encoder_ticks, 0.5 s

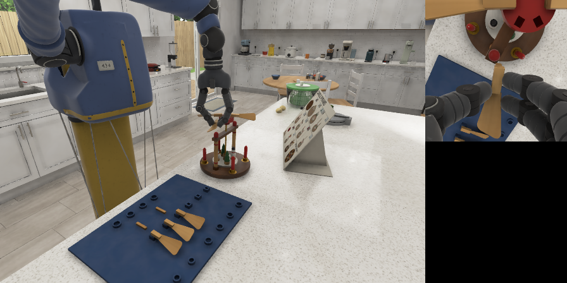R joints 117 16 -110 103 -70 20 141, 733 47 244, 4 3 -100, 82 58 5, 10, tips 0 -17 177, 15 16 178, -15 16 178. Torso joints 778. Base. Camera 1274 -556 530, -62 67 -42, 73 68 0
3378,2228,792,3219,1248,2274,3656,10,0,-17,177,15,16,178,-15,16,178,778,0,0,2048

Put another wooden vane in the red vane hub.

3396,2177,823,3207,1228,2298,3912,0,0,-12,174,15,13,176,-15,13,176,777,0,0,2048
